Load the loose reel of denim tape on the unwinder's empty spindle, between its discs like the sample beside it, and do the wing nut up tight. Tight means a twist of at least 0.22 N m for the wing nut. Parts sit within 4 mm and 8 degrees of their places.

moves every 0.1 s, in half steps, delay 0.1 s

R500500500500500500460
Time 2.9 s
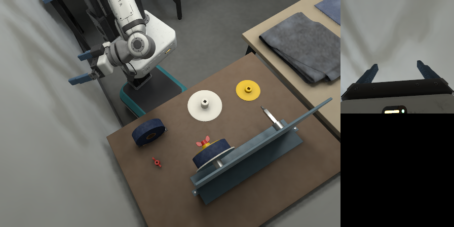C567 R405631346403519486508472404110e430583434

R504502500500498500460
R510508497503494499460
R523518496508488497460
R539528493512480496466
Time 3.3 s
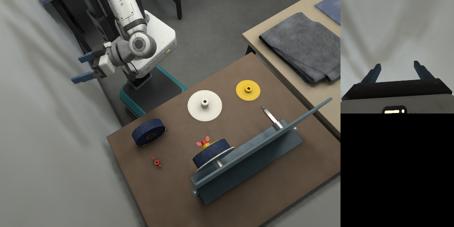C567 R408633346404520483511474404083e430583435

R554538493517472496500
R562544494517468494500
R566546495518466492500
R570548497520466493500
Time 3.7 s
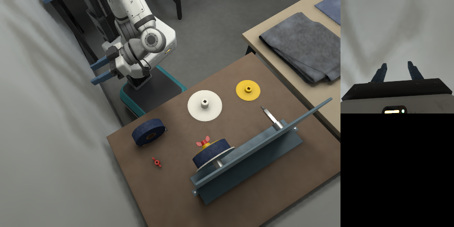C567 R422642344411528463534485407058e430583437

R572550497519466494500
R572550497519464494500
R572550497520464493500
R573550500520466493500
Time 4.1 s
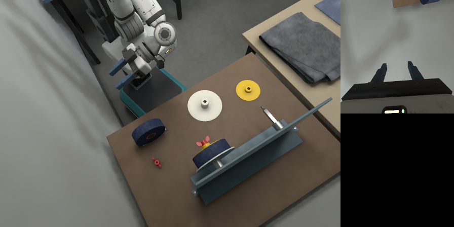C567 R435651344422536449553495415058e430583437

R573550500520466493500
R575550501517464494500
R573550504517464494500
R575552505520466493500
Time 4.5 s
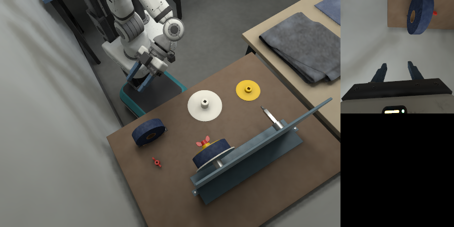C567 R450662345438546437572502430058e432583437

R578552504520466493500
R577552506520464493500
R576552508519464494500
R576552509517464494500
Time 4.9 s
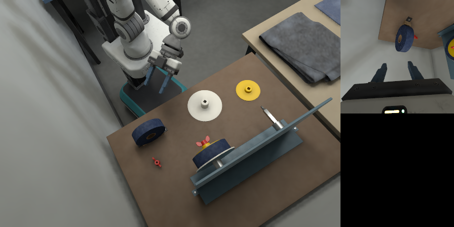C567 R465672346456558431586507450058e434583436

R577552510517464494500
R577552512520464493500
R577552512520466493500
R577552512517466494500
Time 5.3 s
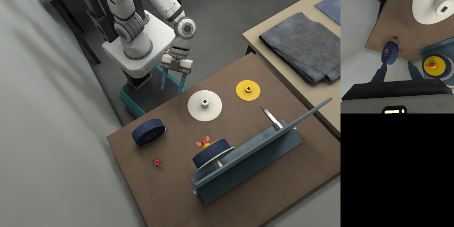C567 R483684348478569431597508477058e438584433

R579554513517464494500
R578556515517462494500
R576558514518464492500
R575562516518464492500
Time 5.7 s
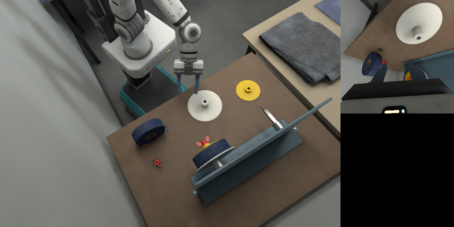C567 R499696351498578437600505502058e445585429

R570568514517466494500
R560572510517470496500
R542562503512480496500
R522546498506490496500
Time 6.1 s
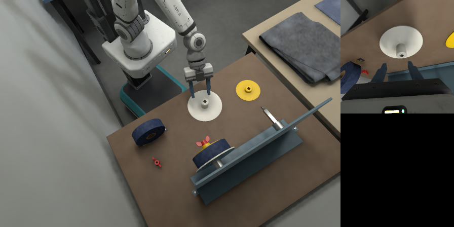C567 R509708353510583445598501520058e454588422

R506526496
R499510497500498500500
R498502499
hold
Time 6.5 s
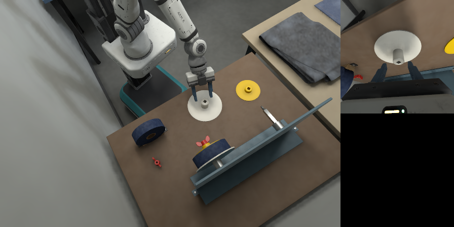C567 R510712353512583446598500522058e456589420

hold
R503502499
R507508498503502499500
R508520495
R508530490
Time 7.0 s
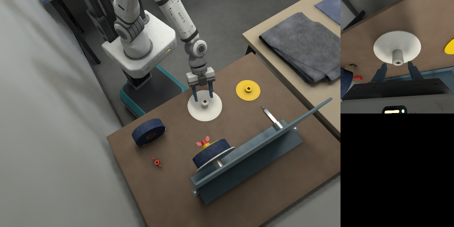C567 R511713352512584447598499521058e458590418

R506538485
R504538484
R503534486
R502526490
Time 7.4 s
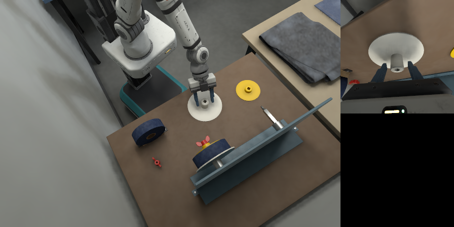C567 R512722349511584447598500521058e464594413

R503516493
hold
hold
hold
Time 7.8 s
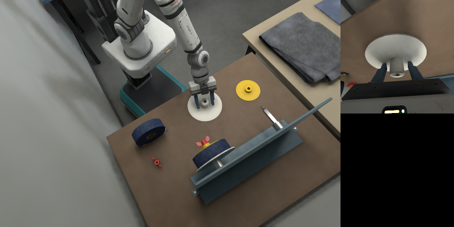C567 R512723348512584447598500521058e465595412

hold
R500500500500498500460
R500500500500498500460
R500500500500500500460
R500500500500500500460
